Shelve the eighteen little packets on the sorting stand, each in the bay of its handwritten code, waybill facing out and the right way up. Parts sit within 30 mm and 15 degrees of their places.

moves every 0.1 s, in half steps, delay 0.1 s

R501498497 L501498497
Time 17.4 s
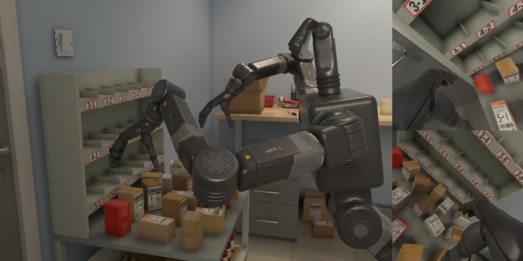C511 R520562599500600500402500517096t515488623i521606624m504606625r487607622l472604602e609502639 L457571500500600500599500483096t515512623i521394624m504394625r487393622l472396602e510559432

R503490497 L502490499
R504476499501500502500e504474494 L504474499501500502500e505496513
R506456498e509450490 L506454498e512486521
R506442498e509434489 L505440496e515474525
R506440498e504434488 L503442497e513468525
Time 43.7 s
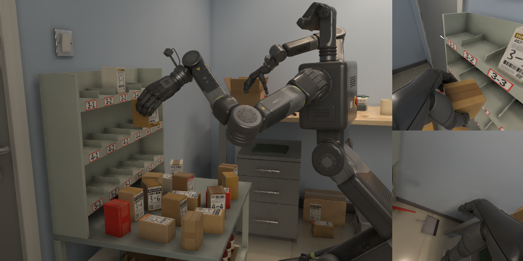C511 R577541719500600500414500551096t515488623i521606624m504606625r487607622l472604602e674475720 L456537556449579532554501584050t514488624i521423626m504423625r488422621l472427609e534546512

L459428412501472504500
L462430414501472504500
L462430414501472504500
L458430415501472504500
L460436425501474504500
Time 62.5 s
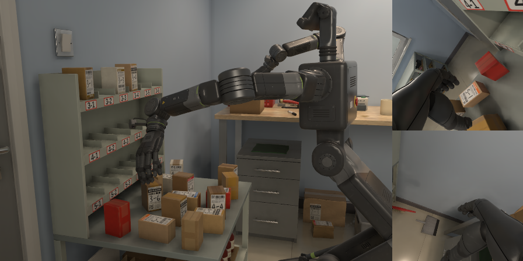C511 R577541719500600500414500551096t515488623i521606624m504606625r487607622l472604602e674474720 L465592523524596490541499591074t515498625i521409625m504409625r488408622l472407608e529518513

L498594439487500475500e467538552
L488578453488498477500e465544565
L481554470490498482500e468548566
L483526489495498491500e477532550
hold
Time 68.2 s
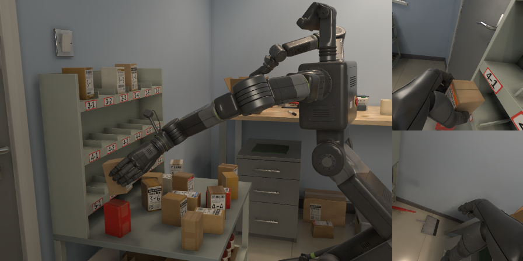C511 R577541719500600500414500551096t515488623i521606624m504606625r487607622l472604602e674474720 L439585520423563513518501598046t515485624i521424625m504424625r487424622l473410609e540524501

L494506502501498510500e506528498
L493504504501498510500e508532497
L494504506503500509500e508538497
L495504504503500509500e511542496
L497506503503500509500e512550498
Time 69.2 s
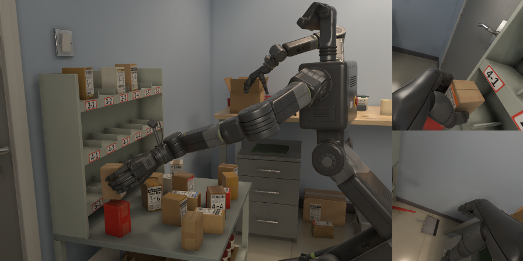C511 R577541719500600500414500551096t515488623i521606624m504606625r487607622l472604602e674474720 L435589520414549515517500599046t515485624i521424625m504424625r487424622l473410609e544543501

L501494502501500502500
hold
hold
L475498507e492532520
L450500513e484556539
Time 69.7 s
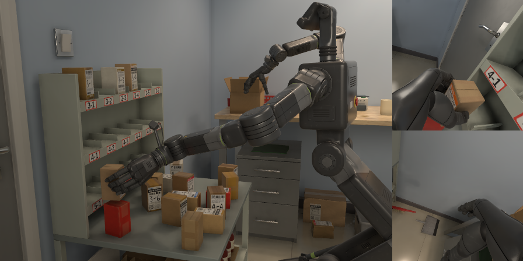C511 R577541719500600500414500551096t515488623i521606624m504606625r487607622l472604602e674474720 L435589520413547515517500599046t515485624i521424625m504424625r487424622l473410609e545545501

L436502518e475566557
L437500519
L443498519
L451498517
L460498514
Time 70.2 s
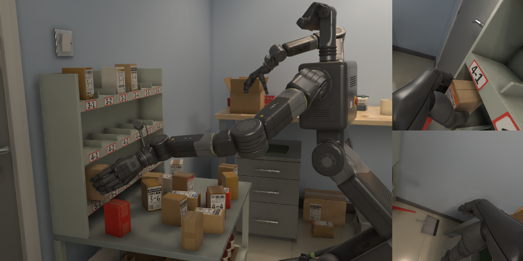C511 R577541719500600500414500551096t515488623i521606624m504606625r487607622l472604602e674474720 L421590523413547515517500599046t515485624i521424625m504424625r487424622l473410609e539557513

L470502510
L482506508
L493508504
L499506503500500500500
hold
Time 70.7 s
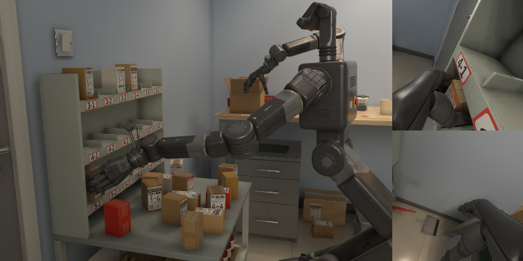C511 R577541719500600500414500551096t515488623i521606624m504606625r487607622l472604602e674474720 L414592526413547515517500599046t515485624i521424625m504424625r487424622l473410609e534560522

hold
Lt501485498i499508499r501503499
hold
Lt501492499i499504499m500502499r500501500
L502500499t499500500i501500500m500500501r499500500
L502498499t500501500i501499500m500499500r499499500l500499500
Lt500501500i500498500m500498500r500498500l500498499
Lt500501500i500498500m500497500r500497500l500497499
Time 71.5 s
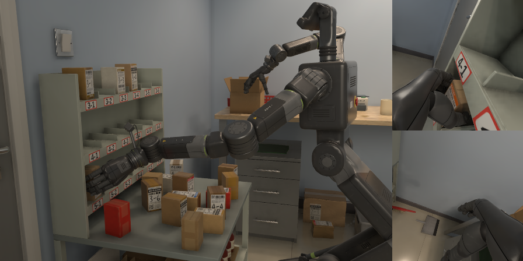C511 R577541719500600500414500551096t515488623i521606624m504606625r487607622l472604602e674474720 L414592526413547515517500599049t515488624i522423625m504423626r487423622l473410609e534560522

Lt500502500i500497500m500497500r500497500l500496499
Lt500508500i500491500m500491500r500490500l500493497
L501496502t500509500i500489500m500490500r500489500l500492497
L512496498t500506500
L533500493499500498500l499497499
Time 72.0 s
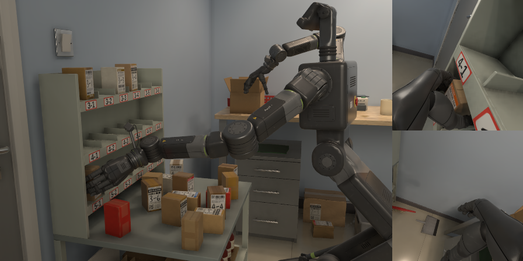C511 R577541719500600500414500551096t515488623i521606624m504606625r487607622l472604602e674474720 L414592526413547515517500599067t515495625i521413626m504413625r488412622l473403606e534560522

L555500488497498497500
L570500489496498495500l500503501e536478437
L582500493495498491500l500503502
L596502497495498485500l500504502
L609508503492496477500l500504502
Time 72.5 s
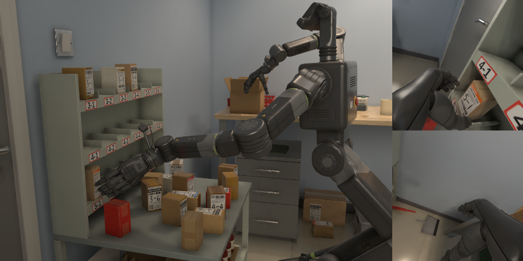C511 R577541719500600500414500551096t515488623i521606624m504606625r487607622l472604602e674474720 L430593523415552512515502599070t515496624i521411625m504411625r487410622l472404607e541556509

L613512510490494470500
L616516513488492464500
L616516511489494462500
L616514505491496461500e511436471
L616510500491496461500e508428474
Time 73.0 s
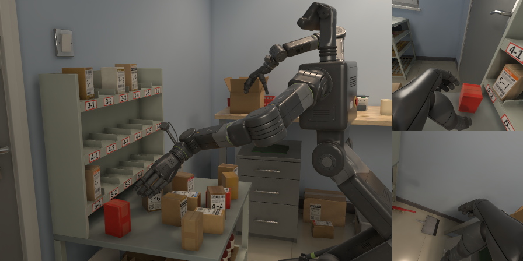C511 R577541719500600500414500551096t515488623i521606624m504606625r487607622l472604602e674474720 L459597524432573503511507599070t515496625i521411625m504411625r487410622l472408608e548545498

L617506496491496463500
L616506492494498464500
L613504485497500465500
L607504480498502469500
L607510478500504470500
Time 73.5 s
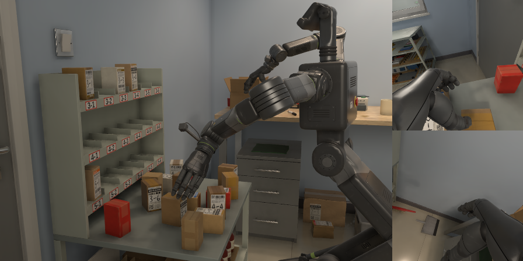C511 R577541719500600500414500551096t515488623i521606624m504606625r487607622l472604602e674474720 L488600522456590498512509599070t515496625i521411625m504411625r487410622l472408608e550525493

L604522481504508469500
L585536488507510470500
L556548498508510474500
L528544503507508483500
L510524503503504490500
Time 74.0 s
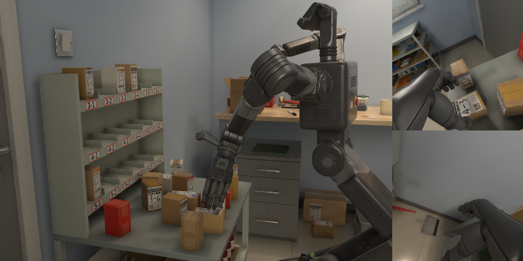C511 R577541719500600500414500551096t515488623i521606624m504606625r487607622l472604602e674474720 L509608519477597504521501598070t515496625i521411625m504411625r487410622l472408608e551508493

hold
L499498503
hold
L499502503
L496520501
L496542501
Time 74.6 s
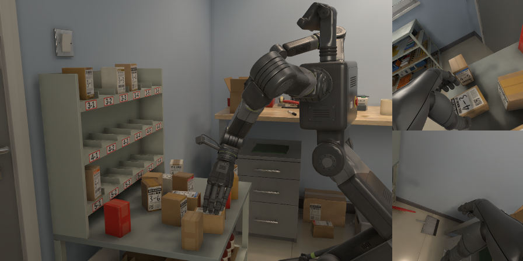C511 R577541719500600500414500551096t515488623i521606624m504606625r487607622l472604602e674474720 L510610519480598505522500598070t515496625i521411625m504411625r487410622l472408608e551510493

L496552501
L494546502
L495534504
L497524503
L499514503
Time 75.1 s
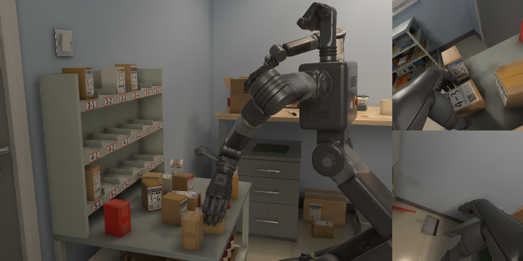C511 R577541719500600500414500551096t515488623i521606624m504606625r487607622l472604602e674474720 L509621519480598505522500598070t515496625i521411625m504411625r487410622l472408608e551522492

hold
hold
hold
Lt500495500i500505500m500505500r500505500l500505501
hold
Li500505500m500505500r500505500l500506501
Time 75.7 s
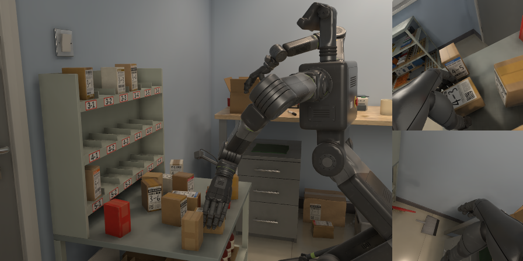C511 R577541719500600500414500551096t515488623i521606624m504606625r487607622l472604602e674474720 L509623519480598505522500598069t515495625i521412625m504412625r487411622l473409609e551524492

Lt500496500i500505500m500505500r500505500l500505500
Lt500496500i500505500m500505500r500505500
Lt500496500i500505500m500505500r500505500l500504500
Lt500496500i500505500m500505500r500505500l500504500
Lt500496500i500505500m500505500r500505500l500504500
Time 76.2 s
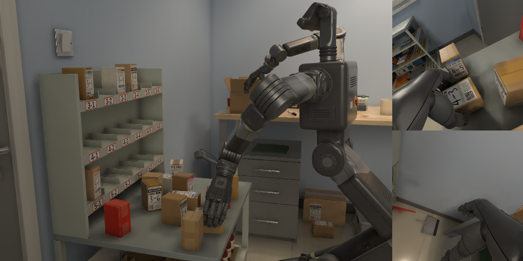C511 R577541719500600500414500551096t515488623i521606624m504606625r487607622l472604602e674474720 L509623519480598505522500598053t515488625i521420625m504420626r488419622l473418609e551524492

Lt500496500i500505500m500505500r500505500l500504500
Lt500501500i500502500m500502500r500505500l500504500
Lt500495499i500502499r500505500l500505500
Lt500488499i499504499m500501499r500501500
Lt500483498i499506499m500503499r500502500
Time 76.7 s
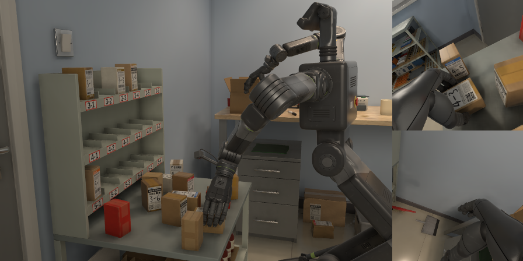C511 R577541719500600500414500551096t515488623i521606624m504606625r487607622l472604602e674474720 L509623519480598505522500598048t516488625i521424625m504425626r487426622l473424609e551524492

Lr500502499
L504484499498502501500t500485498i500509499m501506499l500503500
L513462495495504498500
L521446493491512492500t499485498l500502500
L525440493485520488500i500508499
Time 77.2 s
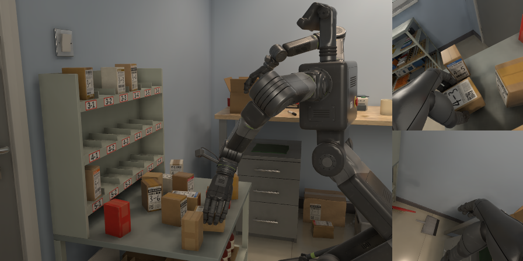C511 R577541719500600500414500551096t515488623i521606624m504606625r487607622l472604602e674474720 L510620519480598504523501597045t516485625i521425625m504425625r487426621l472428609e551520492

L518446496480526484500
L501456502477528482500
L484464510475530481500
L477466514475530481500
L476466521477530482500
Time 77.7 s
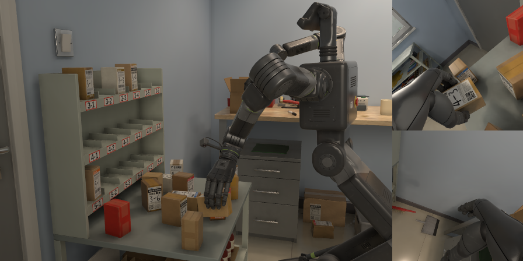C511 R577541719500600500414500551096t515488623i521606624m504606625r487607622l472604602e674474720 L513608518493599490544513589045t516485625i521425625m504425625r487426621l473428609e551511493

L474462524477530482500
L474460530477532482500
L475458532478532484500
L474456536478534486500
L472454537481534488500
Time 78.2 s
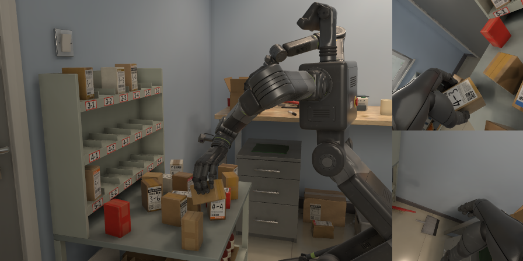C511 R577541719500600500414500551096t515488623i521606624m504606625r487607622l472604602e674474720 L507599523502596471568520570045t516485625i521425625m504425625r487426621l473428609e550518493

L470454536481536488500
L467454534483538489500
L464452536484538491500t498485497m500504499
L461450534487538492500
L459450535487540492500
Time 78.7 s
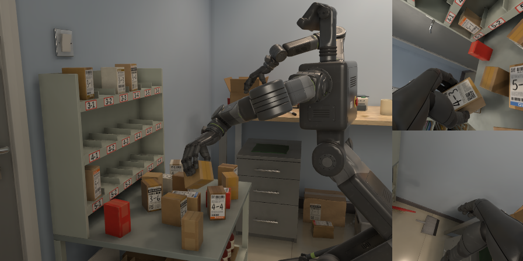C511 R577541719500600500414500551096t515488623i521606624m504606625r487607622l472604602e674474720 L499587531500590456588521542045t516485625i521425625m504425625r487426621l473428609e550527493

L457450536485540494500
L457450536485540494500
L457450534486540496500
L455450535488540496500
L457454536489540498500
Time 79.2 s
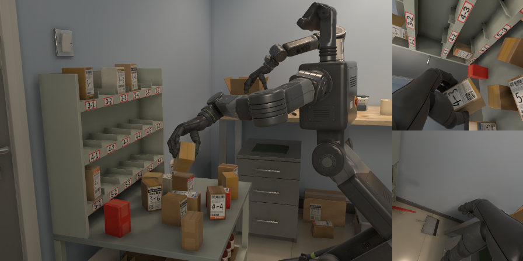C511 R577541719500600500414500551096t515488623i521606624m504606625r487607622l472604602e674474720 L488575539488584447598519508045t516485624i521425625m504425625r487426621l473427609e549531494

L457454536487540498500
L457454534485542501500
L457454534487542500500
L459456533487540500500
L460460533488540502500
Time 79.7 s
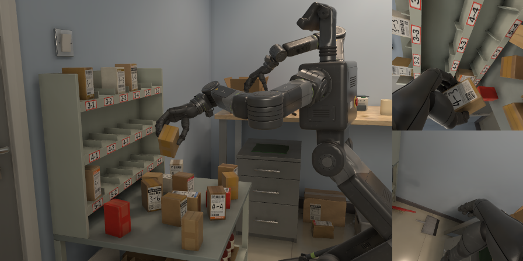C511 R577541719500600500414500551096t515488623i521606624m504606625r487607622l472604602e674474720 L476563548470578445595516472045t516485624i521425625m504425625r487426621l473427609e547533496

L460464531487540505500
L461464528487540505500
L465468527487540506500
L469472526487540506500
L470476523488540508500
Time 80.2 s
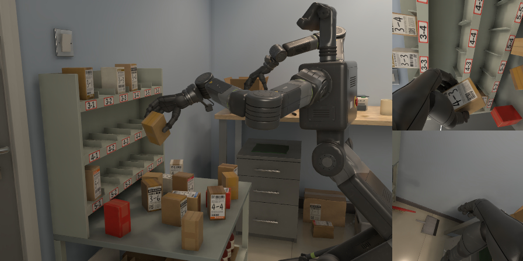C511 R577541719500600500414500551096t515488623i521606624m504606625r487607622l472604602e674474720 L466555555450571450579513440045t516485624i521425625m504425625r487426621l473427609e546532496

L473480520489540510500
L477484519489540512500t497484498m500504499
L480488515489540512500
L483490512492540513500
L484494510493538515500
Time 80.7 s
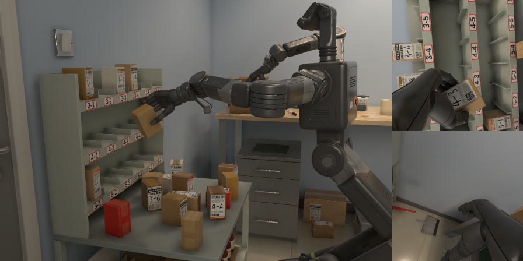C511 R577541719500600500414500551096t515488623i521606624m504606625r487607622l472604602e674474720 L458550560429561464553511416045t515486624i521425625m504425625r487426621l472427609e549524493

L488498508491538516500
L488502508491538518500
L490504508492538520500
L492508507494536519500
L493508504493536522500
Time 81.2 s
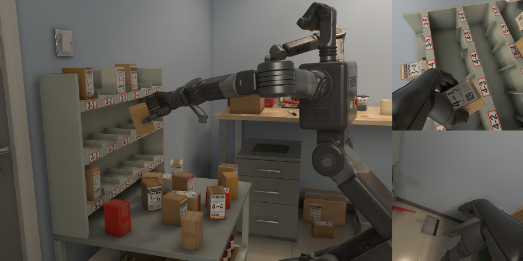C511 R577541719500600500414500551096t515488623i521606624m504606625r487607622l472604602e674474720 L454549563413548486521510403045t514486624i521426625m504425625r487426621l472427609e553512491

L492510503493534522500t499484498i501507499r501501500l500501500
L492512503494534521500
L492512503494532519500
L492512503494532519500
L492512503496528518500
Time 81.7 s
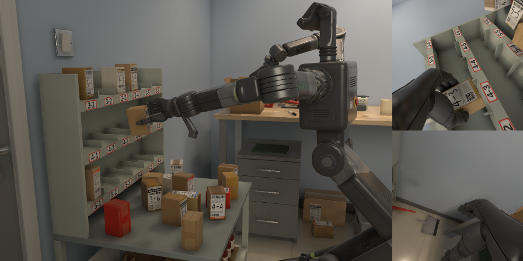C511 R577541719500600500414500551096t515488623i521606624m504606625r487607622l472604602e674474720 L452552564406531511490505401045t515486624i522426625m504425625r488425622l473427609e554516491

L494512502497526516500
L496506501498518511500
L498502501t500484498m499504499l500501500
hold
L501498502
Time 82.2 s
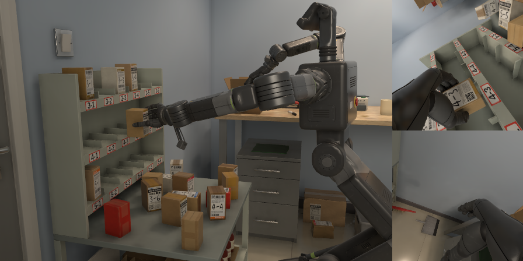C511 R577541719500600500414500551096t515488623i521606624m504606625r487607622l472604602e674474720 L450554565406521528472500404045t515486624i522426625m504425625r488425622l473427609e552520491

hold
L497498503
L477500514498500501500
L453502524
L436504530498500501500
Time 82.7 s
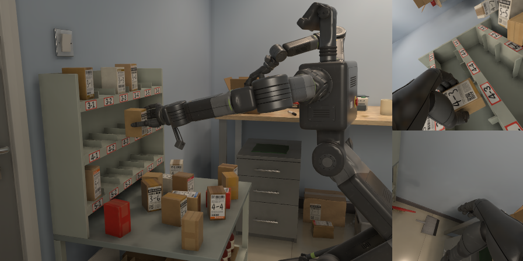C511 R577541719500600500414500551096t515488623i521606624m504606625r487607622l472604602e674474720 L448554567406521528472499404045t515485624i522426625m503425625r488426622l473427609e551522492

L429500527
L434498523
L443498518
L456500515
L468502511
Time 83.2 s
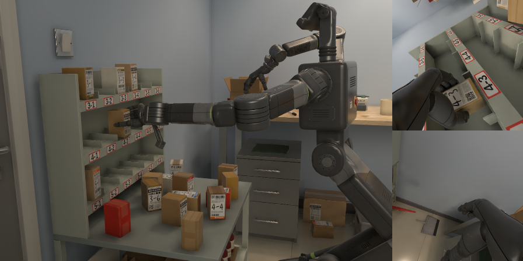C511 R577541719500600500414500551096t515488623i521606624m504606625r487607622l472604602e674474720 L432555572406521527472499404045t515485624i522426625m503425625r488426622l473427609e540535503

L481508506t501484498i499507499
L491510503
L498508501
hold
hold
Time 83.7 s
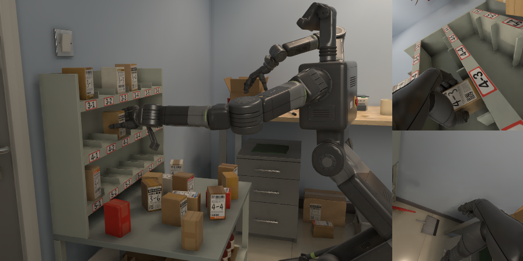C511 R577541719500600500414500551096t515488623i521606624m504606625r487607622l472604602e674474720 L428557573406521527472499404045t515485624i521425625m503425625r488425622l472427609e536538507

hold
L501500502t501492499i500504499m500502499r500501500l500501500
Lt501500500i500500501m500501500r500501500l500501500
L500498500t500501500i500499500m500499500r500499500l500499500
Lt500501500i500498500m500498500r500498500l500498500
Lt500501500i500498500m500497500r500497500l500497500
Lt500502500i500497500m500497500r500497500l500497500
L503496501t500507500i500491500m500491500r500490500l500488500
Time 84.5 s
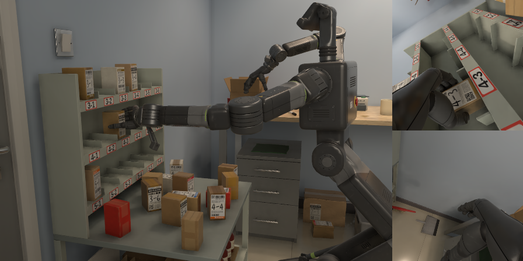C511 R577541719500600500414500551096t515488623i521606624m504606625r487607622l472604602e674474720 L428557573406521527472499404050t514488624i521423626m503423625r488423622l472425609e536538507

L504496501t500511500i500487500m501487500r500486500l501486499
L524498496t501508500
L546498493501498497500l501495499
L575494489506494494500
L587492489513492487500l499498499
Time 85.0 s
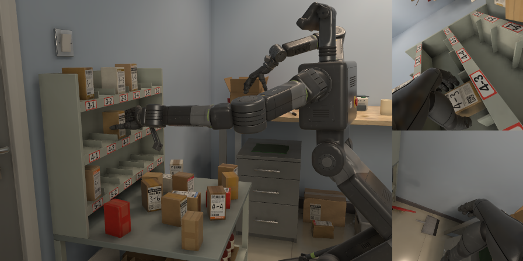C511 R577541719500600500414500551096t515488623i521606624m504606625r487607622l472604602e674474720 L432557572406521527472499404073t515497625i521410626m504410625r488409622l473409609e539537504

L571498492519486481500
L541506497524482477500
L513516502526478476500l499497499
L501520502526476478500
L499520503526476478500
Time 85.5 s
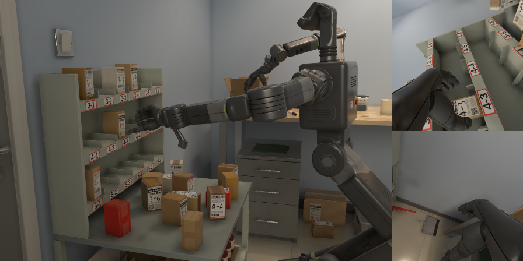C511 R577541719500600500414500551096t515488623i521606624m504606625r487607622l472604602e674474720 L446558570407532519486518403073t515498624i521409626m504409625r488409622l473410609e548528494

L505520502528478478500
L513516502528478476500
L521516499528478476500
L528510497528480476500e535576498
L532510495530480477500e541584503
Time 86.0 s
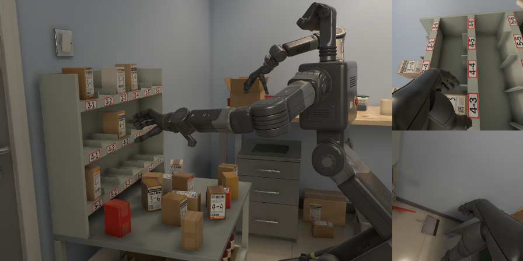C511 R577541719500600500414500551096t515488623i521606624m504606625r487607622l472604602e674474720 L448564570413547510511541409073t515498624i521409626m504409625r488409622l472408608e551540494

L536508494528480476500e542580507
L537506491528480476500e542568507
L541506490530482475500e542560507
L540506488530484475500e542552507
L542506486529484473500
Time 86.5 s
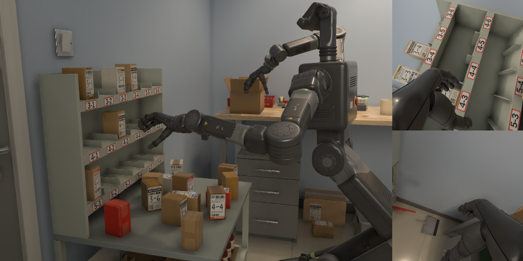C511 R577541719500600500414500551096t515488623i521606624m504606625r487607622l472604602e674474720 L457567568423563510536556426073t515498624i521409626m504409625r488409622l472408608e562558495

L541504484529484473500
L542506481529486473500
L540506480529486473500
L539506478528488471500
L540508476528488471500
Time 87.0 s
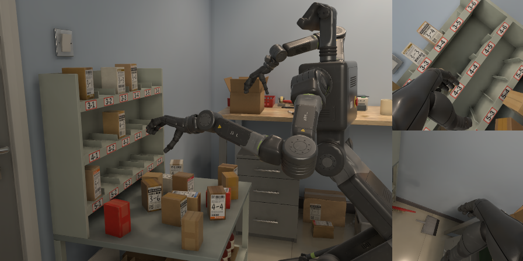C511 R577541719500600500414500551096t515488623i521606624m504606625r487607622l472604602e674474720 L468569563437575519558562447073t515498624i521409626m504409625r488409622l472408608e573567496

L540508474529488473500
L539508472531488473500
L534510469531490473500
L533512467530490471500
L533514466529490473500
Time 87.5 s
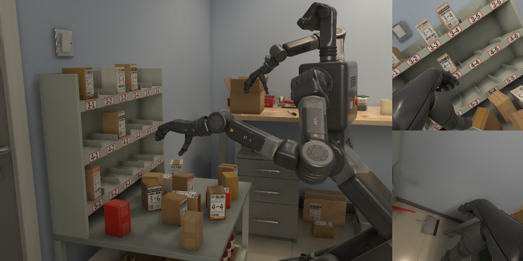C511 R577541719500600500414500551096t515488623i521606624m504606625r487607622l472604602e674474720 L479572557454582534577556470073t515498624i521409626m504409625r488409622l472408608e583571496

L534514465529490473500
L534516463531492473500
L533518461533492472500
L531520460531494474500
L530522458531494474500
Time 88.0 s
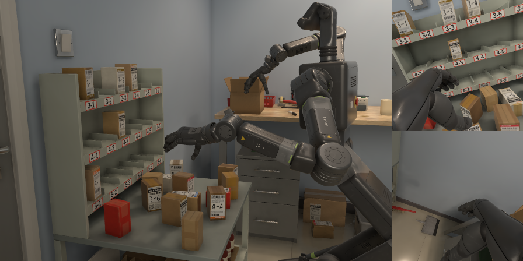C511 R577541719500600500414500551096t515488623i521606624m504606625r487607622l472604602e674474720 L488576548470579553590542489073t515498624i521409626m504409625r488409622l472408608e594572496

L530522458533494474500
L529526456533494474500
L529528456533494474500
L529528454533496474500
L531528454534496476500
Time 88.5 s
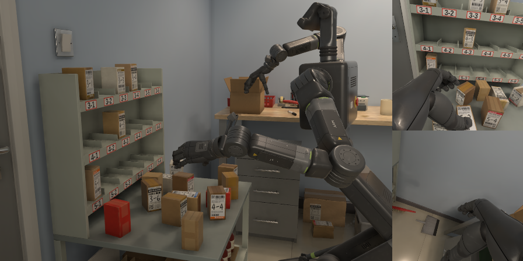C511 R577541719500600500414500551096t515488623i521606624m504606625r487607622l472604602e674474720 L496581539481568571597524503073t515498624i521409626m504409625r488409622l472408608e604574498

L529528456530496477500
L526526464527496480500
L518520473520498485500
L509510484512500492500
L502502495505500496500
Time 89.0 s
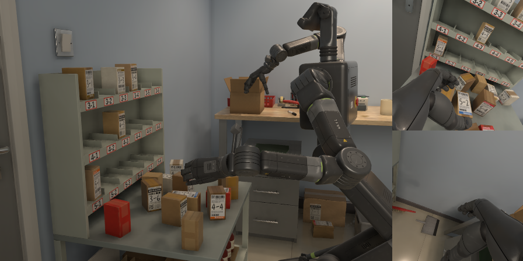C511 R577541719500600500414500551096t515488623i521606624m504606625r487607622l472604602e674474720 L503587529490550586599503510073t515498624i521409626m504409625r488409622l472408608e608576500

hold
hold
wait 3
L497502503
hold
hold
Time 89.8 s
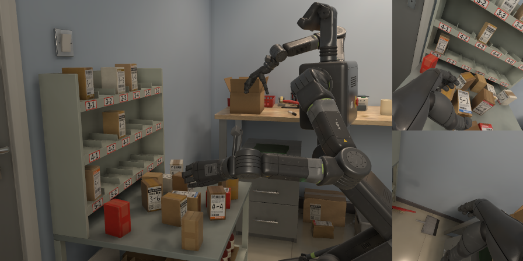C511 R577541719500600500414500551096t515488623i521606624m504606625r487607622l472604602e674474720 L504588527491547588599500510073t515498624i521409626m504409625r488409622l472408608e608577501

hold
L527512504
L553530507
L569552517
L564564527500502500500
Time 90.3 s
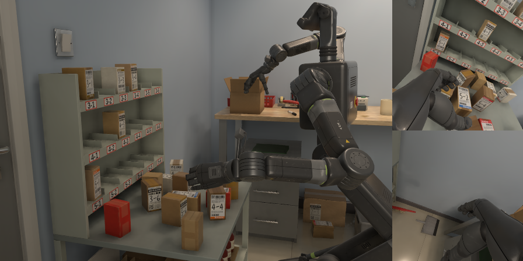C511 R577541719500600500414500551096t515488623i521606624m504606625r487607622l472604602e674474720 L509591528491547588599500510073t515498625i521409626m504409625r488409622l472408608e613578503

L540580541
L511584549
L493578549
L493566541
L496548531
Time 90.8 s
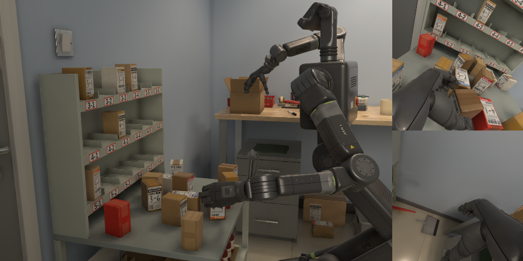C511 R577541719500600500414500551096t515488623i521606624m504606625r487607622l472604602e674474720 L517608536492546588600500509073t515498625i521409626m504409625r488409622l472408608e620585514

L499534522
L498516511
hold
hold
L498500501
